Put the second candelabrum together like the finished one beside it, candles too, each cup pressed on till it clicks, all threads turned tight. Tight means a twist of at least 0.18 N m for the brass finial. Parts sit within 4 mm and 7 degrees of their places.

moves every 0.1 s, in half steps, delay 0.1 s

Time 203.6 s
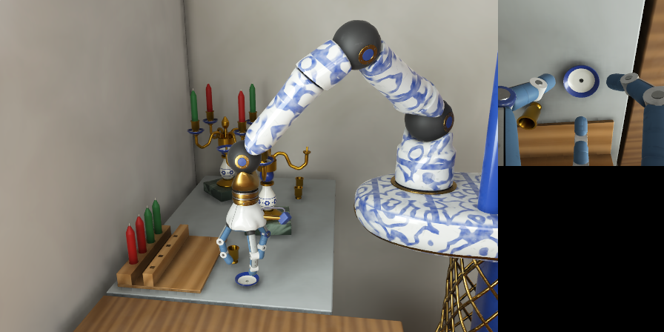C518 R495637488500600500429500429069t500457647i537521646m463521646e553517485

R505556497499498498500
R503558498
R500542500
R500522500
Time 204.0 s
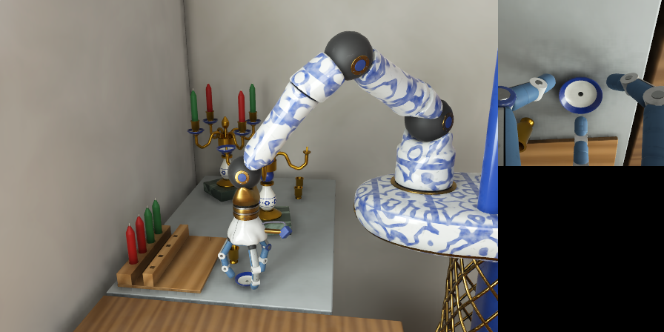C518 R495648487501600500430500428069t500457647i537521646m463521646e549523485

hold
hold
R501498502t500505500i496498500m504498500
R501496502
Rt500505500i496498500
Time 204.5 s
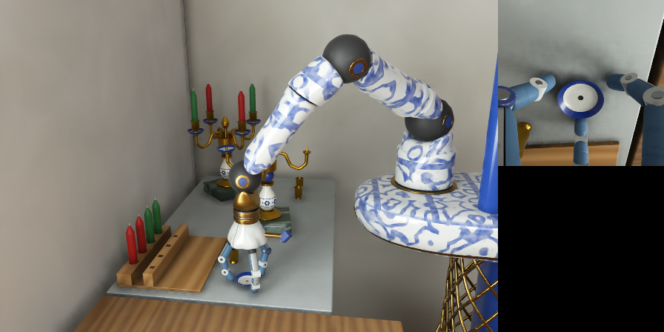C518 R495648487500600500430500428065t500460647i535521646m465520646e548524485

Rt500505500i496497500m504498500
Rt500505500i496497500m504498500
Rt500505500i496498500m504498500
Rt500502500i496498500m504498500
